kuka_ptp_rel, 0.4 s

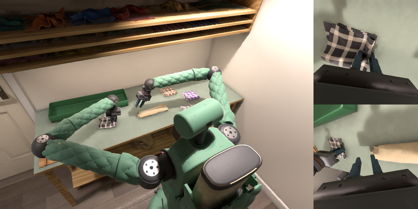R joints 103 34 -101 113 105 -56 -104, 681 61 101, 0 46 -89, -1 -89 -46, 29. L joints 100 56 -104 117 89 -86 -128, 690 275 14, 1 8 -100, -16 -98 -8, 22. Torso joints 456. Base. Camera -263 420 1045, 64 -36 -68, -45 -89 4

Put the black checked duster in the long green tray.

L: PTP_REL {A1 -0.01, A2 0.19, A3 0.00, A4 -0.18, A5 -0.04, A6 -0.25, A7 -0.38}
L: GRIP(14.4)
